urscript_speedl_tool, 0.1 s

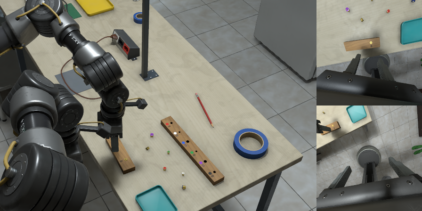R -171 864 633, 0 100 0, 35 0 -94, 110. L -93 1062 894, 0 100 0, 10 0 -100, 50. Camera 1178, 2 71 70, 100 -4 0

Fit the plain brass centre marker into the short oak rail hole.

speedl(in_tool([0.000, 0.000, 0.000, 0.00, 0.00, 0.00]), a=5) # right
rq_move(0) # right
speedl(in_tool([-0.008, 0.007, -0.004, 0.00, 0.00, 0.00]), a=5) # left
rq_move(139) # left
